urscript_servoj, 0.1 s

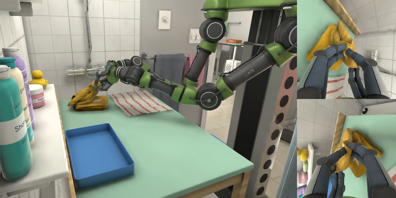R joints 27 11 113 48 -48 119, 668 -423 929, 77 -17 -61, -62 -37 -69, 0, tips 0 -5 145, 12 9 147, -12 13 144. L joints -41 40 66 43 -19 120, 691 -345 930, 63 -52 -58, 16 -64 75, 0, tips 0 5 143, 12 -10 145, -12 -10 146. Torso joints 472. Base. Camera 890 697 1238, -41 -85 -34, -91 42 3
servoj([0.4749, 0.2002, 1.9786, 0.8402, -0.8341, 2.0824]) # right
rq_move(255) # right
set_thumb([0.000, -0.005, 0.145]) # right
set_index([0.012, 0.009, 0.147]) # right
set_middle([-0.012, 0.013, 0.144]) # right
servoj([-0.7236, 0.6948, 1.1575, 0.7530, -0.3246, 2.0973]) # left
rq_move(255) # left
set_thumb([0.000, 0.005, 0.143]) # left
set_index([0.012, -0.010, 0.145]) # left
set_middle([-0.012, -0.010, 0.146]) # left
set_torso([0.472])
set_base([0.000, 0.000, 0.0000])

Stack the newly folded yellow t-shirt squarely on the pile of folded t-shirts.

servoj([0.4758, 0.1673, 2.0020, 0.8178, -0.8578, 2.1011]) # right
set_thumb([0.000, 0.025, 0.124]) # right
set_index([0.012, -0.019, 0.132]) # right
set_middle([-0.012, -0.006, 0.136]) # right
servoj([-0.7302, 0.6578, 1.2047, 0.6530, -0.3554, 2.2217]) # left
set_thumb([0.000, -0.021, 0.126]) # left
set_index([0.012, 0.012, 0.134]) # left
set_middle([-0.012, 0.013, 0.134]) # left
set_base([0.000, 0.000, 0.0001])
